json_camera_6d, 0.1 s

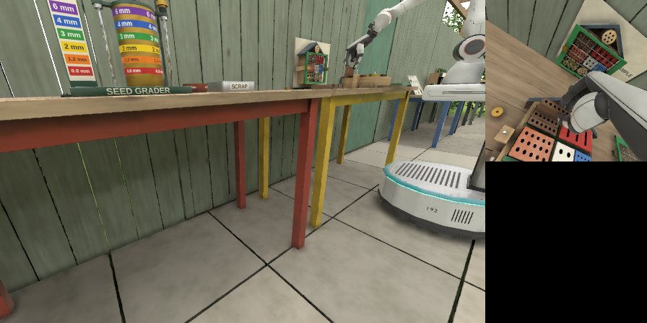R 752 -653 1393, -3 95 30, -59 -26 76, 13, tips 21 48 176, 33 82 178, 9 83 177, -14 61 79, -31 59 72. Base. Camera 807, -2 -94 -33
{"arm": {"position": [0.752, -0.653, 1.393], "rotation": [-0.806, 0.149, -0.573, -0.591, -0.258, 0.764], "gripper": 0.013, "thumb": [0.021, 0.048, 0.176], "index": [0.033, 0.082, 0.178], "middle": [0.009, 0.083, 0.177], "ring": [-0.014, 0.061, 0.079], "little": [-0.031, 0.059, 0.072]}, "base": [0.000, 0.000, 0.000]}

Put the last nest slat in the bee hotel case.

{"arm": {"position": [0.754, -0.652, 1.394], "rotation": [-0.806, 0.153, -0.572, -0.591, -0.257, 0.765], "gripper": 0.000, "thumb": [0.024, 0.078, 0.166], "index": [0.031, 0.067, 0.173], "middle": [0.008, 0.071, 0.172], "ring": [-0.014, 0.062, 0.079], "little": [-0.030, 0.059, 0.072]}, "base": [0.000, 0.000, 0.000]}
